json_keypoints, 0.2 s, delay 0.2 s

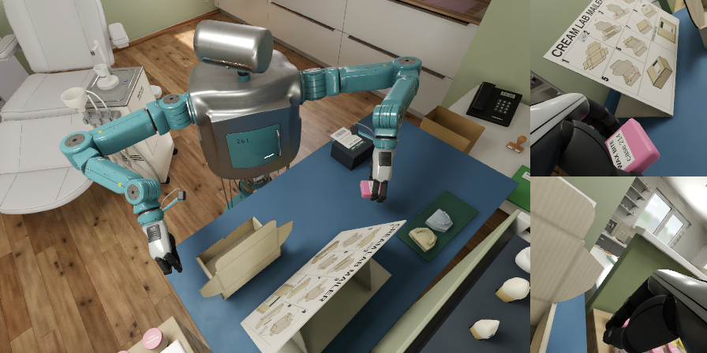R 562 -301 141, 34 16 -93, 94 -6 34, 0, tips 14 39 125, 18 50 125, 6 43 73. L 467 303 140, 0 0 -100, -95 31 0, 51, tips 15 -14 124, 22 -80 125, 4 -80 125. Base. Camera 936 -109 898, -62 11 -77, 24 97 -6
{"right": {"points": [520.8, -320.6, 252.2, 552.6, -300.8, 137.7, 571.3, -301.9, 144.5], "thumb": [14.3, 38.7, 124.5], "index": [17.8, 50.1, 125.2], "middle": [6.0, 43.3, 72.6]}, "left": {"points": [466.9, 302.7, 260.4, 433.5, 314.1, 140.4, 501.0, 292.4, 140.5], "thumb": [14.9, -14.0, 124.4], "index": [21.6, -79.5, 125.4], "middle": [4.3, -80.3, 125.2]}, "base": [0.0, 0.0, 0.000]}

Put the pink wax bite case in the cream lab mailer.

{"right": {"points": [520.8, -320.6, 252.2, 552.6, -300.7, 137.8, 571.4, -301.8, 144.5], "thumb": [15.3, 42.6, 123.6], "index": [16.9, 51.8, 125.4], "middle": [6.0, 43.4, 73.0]}, "left": {"points": [439.1, 205.3, 273.0, 414.9, 219.5, 152.9, 463.5, 191.0, 153.0], "thumb": [16.0, -30.3, 122.3], "index": [21.1, -68.6, 123.8], "middle": [4.7, -74.2, 124.4]}}
